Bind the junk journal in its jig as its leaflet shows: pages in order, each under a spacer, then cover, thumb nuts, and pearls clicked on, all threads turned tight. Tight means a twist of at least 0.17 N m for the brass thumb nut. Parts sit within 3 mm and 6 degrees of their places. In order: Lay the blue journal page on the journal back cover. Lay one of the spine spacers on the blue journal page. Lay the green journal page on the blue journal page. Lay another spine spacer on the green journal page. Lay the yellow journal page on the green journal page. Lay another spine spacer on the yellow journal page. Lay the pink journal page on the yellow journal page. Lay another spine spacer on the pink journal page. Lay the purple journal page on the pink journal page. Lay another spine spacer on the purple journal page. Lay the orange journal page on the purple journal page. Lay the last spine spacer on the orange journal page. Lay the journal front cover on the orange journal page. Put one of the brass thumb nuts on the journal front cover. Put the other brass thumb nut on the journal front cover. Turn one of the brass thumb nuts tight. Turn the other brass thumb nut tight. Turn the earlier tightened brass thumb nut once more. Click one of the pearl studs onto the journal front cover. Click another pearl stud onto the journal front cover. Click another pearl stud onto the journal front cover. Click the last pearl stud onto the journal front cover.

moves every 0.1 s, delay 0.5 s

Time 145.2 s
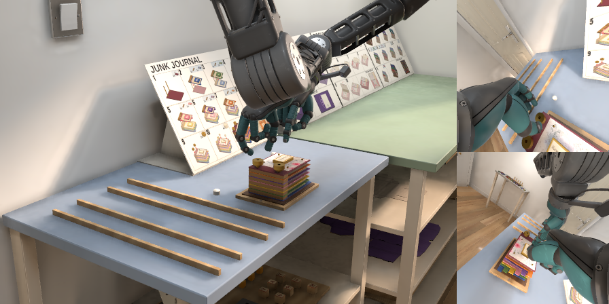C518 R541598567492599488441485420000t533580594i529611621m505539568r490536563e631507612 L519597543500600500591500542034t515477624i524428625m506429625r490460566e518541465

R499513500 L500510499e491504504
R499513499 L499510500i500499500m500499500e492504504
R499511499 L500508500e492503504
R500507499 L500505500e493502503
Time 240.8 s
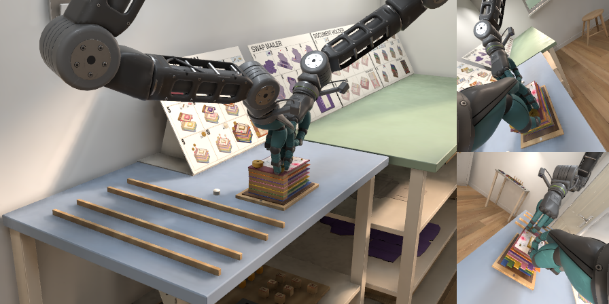C518 R541607567491599487441484421000t533578595i528610621m505540564r490538559e628512610 L530604535500600500453500412015t516468624i524439624m507437625r490457556e446533462

Ri500494503
hold
Ri500494502
Ri500493502
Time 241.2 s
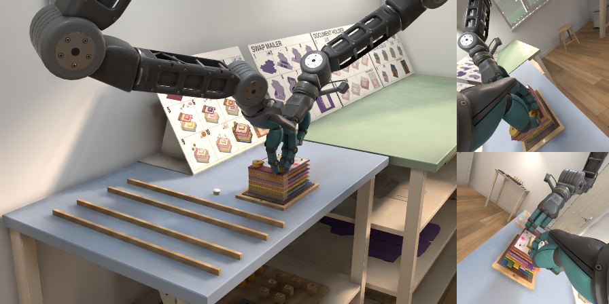C518 R541607567491599487441484421000t533578595i528609621m505540564r490538559e628512610 L530604535500600500435500424015t516468624i524439624m507437625r490457556e439530470

L498500502500505500500
Ri501495501 L498500502500514500500e487492524
Ri501494501 L498500502500520501500
L498500502500522501500
Ri500494502 L498500502500518500500
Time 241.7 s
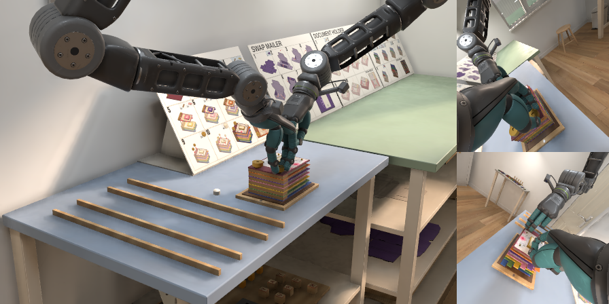C518 R541607567491599487441484421000t533578595i529610622m505540564r490538559e628512610 L530604535500600500434500425015t516468624i524439624m507437625r490457556e439530471

Ri500493502 L498500502500510500500
L499500502500504500500
Ri499493503
Ri500494503
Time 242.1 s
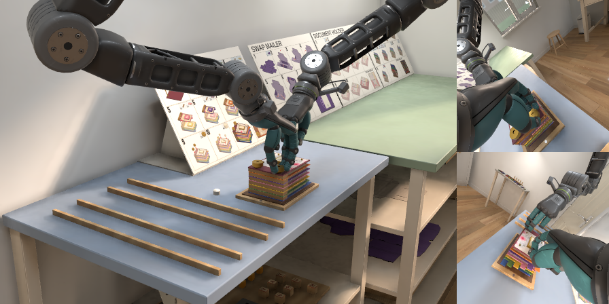C518 R541607567491599487441484421000t533578595i529610621m505540564r490538559e628512610 L530604535500600500423500436015t516468624i524439624m507437625r490457556e435528478

hold
L499500503500505500500t492476490i498509497
L500500503501514500500
L500500503501521500500
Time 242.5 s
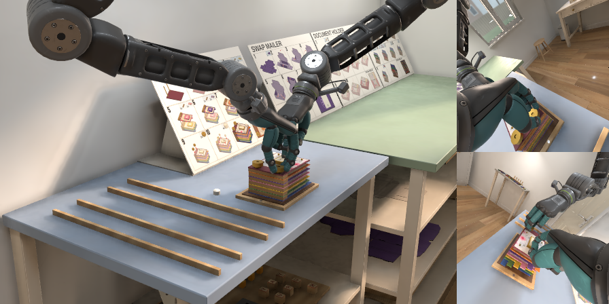C518 R541608567491599487441484421000t533578595i529609621m505540564r490538559e628512610 L530604534500600500414500449015t516468624i524439624m507437625r490457556e432524486

Ri499494502 L499500503500522500500e494476553
L499500503500518500500
Ri499495502
L500500502500504500500
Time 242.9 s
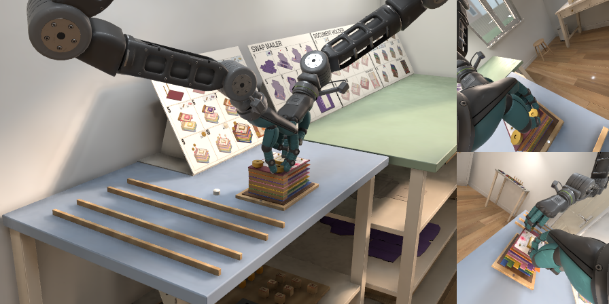C518 R541607567491599487441484421000t533578595i529609622m505540564r490538559e628512610 L530604534500600500413500451015t516468624i524440624m507437625r490457556e432524487

hold
Ri500495501
L500500502500506500500
L500500502501515500500
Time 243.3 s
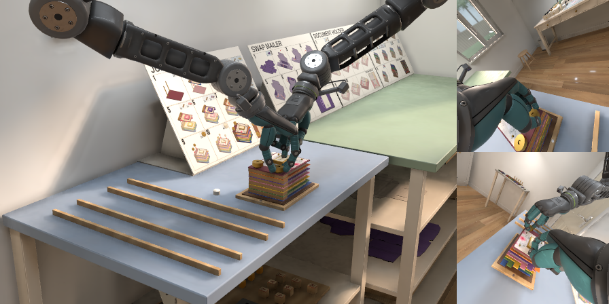C518 R541607567491599487441484421000t533578595i529609622m505540564r490538559e628512610 L530604534500600500403500475015t517468624i524440624m507437625r490457556e430516504

L500500503501518500500e506480540
L500500502500512500500
L501500500
Lt498477491i498511496
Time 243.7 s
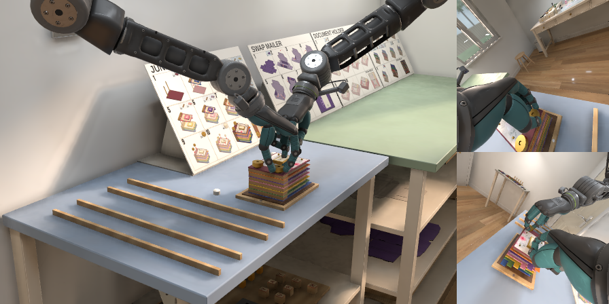C518 R541607567491599487441484421000t533578595i529609622m505540564r490538559e628512610 L530604534500600500402500478015t517468624i524440625m506437625r490457556e430515506

Ri499494502
Lt499487496i499506498m500507497
Ri499494503 L501500500500500501500t500499500i500501500m500501500
L502500499500494501500t500502500i500498500m500498500
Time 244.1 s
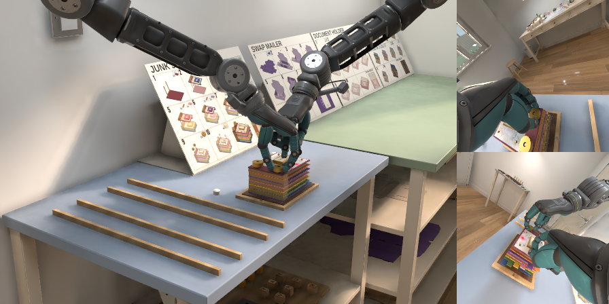C518 R541608567491599487441484421000t533578595i529610621m505540564r490538559e628512610 L530604535500600500400500495015t511467623i524438625m507438625r490457556e431510517

L502500499500484500500t499503499i500496500m500496500
L500500499500481500500t500505499i500494500m500493500r500501502
Ri500494502 L499500499500488500500t502505500i499495500m500495500r500501505
Ri500495502 Lt503504501r500503506
Lt503501501r500502506
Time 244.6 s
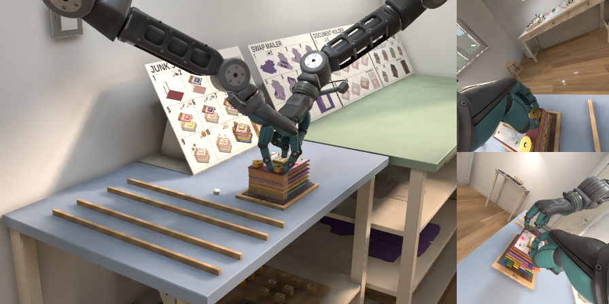C518 R541607567491599487441484421000t533578595i529610621m505540564r490538559e628512610 L530604535499600500400499495017t512469624i525437625m506437625r490457556e431510517

Ri500495501 Lr500501505
Ri500496501
Ri500495501 Lt501495500i500503500m500504500r500500502
L499501500500501500500
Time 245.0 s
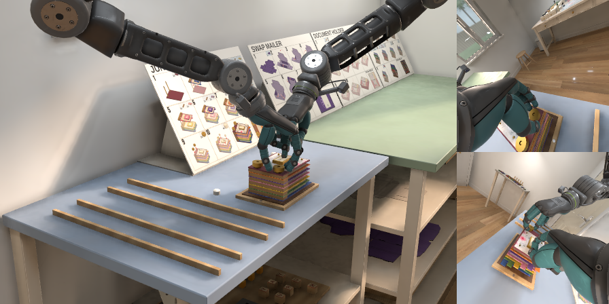C518 R541607567491599487441484421000t533578595i529610622m505540564r490538559e628512610 L530604535500600500403500475029t512475624i524432625m506431625r490458559e430517503

Ri499494502 L499501499500503500500t500495500i500503500m500504500r500500501
L499500500500505500500t500496500i500503500m500504500
L500500500500508500500t500496500i500503500m500504500
L500500500500512500500t500501500i500503500m500499500
